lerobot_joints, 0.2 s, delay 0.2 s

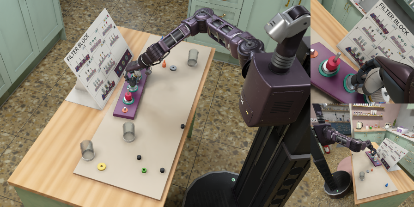R joints 70 74 -89 105 -136 57 -110, 482 -383 86, 0 0 -100, 93 -38 0, 25, tips 13 19 104, 21 58 105, 5 57 105, -9 36 47, -18 35 43. Torso joints 685. Base. Camera 562 749 1168, -11 -67 -74, -99 13 4
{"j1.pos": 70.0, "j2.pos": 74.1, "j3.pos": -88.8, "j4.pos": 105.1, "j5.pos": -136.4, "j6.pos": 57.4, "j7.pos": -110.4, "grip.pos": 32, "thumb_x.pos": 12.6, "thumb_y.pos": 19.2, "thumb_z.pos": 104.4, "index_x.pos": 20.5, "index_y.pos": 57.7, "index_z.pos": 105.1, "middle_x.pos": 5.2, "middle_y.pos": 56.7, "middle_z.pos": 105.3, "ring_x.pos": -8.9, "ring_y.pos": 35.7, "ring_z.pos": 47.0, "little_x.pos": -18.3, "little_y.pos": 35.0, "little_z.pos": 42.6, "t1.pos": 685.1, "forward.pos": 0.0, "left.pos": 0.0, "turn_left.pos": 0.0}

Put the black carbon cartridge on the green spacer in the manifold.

{"j1.pos": 71.0, "j2.pos": 74.5, "j3.pos": -88.1, "j4.pos": 105.9, "j5.pos": -135.2, "j6.pos": 58.7, "j7.pos": -111.3, "grip.pos": 34, "thumb_x.pos": 12.6, "thumb_y.pos": 17.0, "thumb_z.pos": 104.4, "index_x.pos": 20.5, "index_y.pos": 59.8, "index_z.pos": 105.1, "middle_x.pos": 5.2, "middle_y.pos": 58.9, "middle_z.pos": 105.3, "ring_x.pos": -9.1, "ring_y.pos": 35.9, "ring_z.pos": 46.8, "little_x.pos": -17.7, "little_y.pos": 34.3, "little_z.pos": 43.2, "t1.pos": 685.1, "forward.pos": 0.1, "left.pos": -0.1, "turn_left.pos": 0.0}
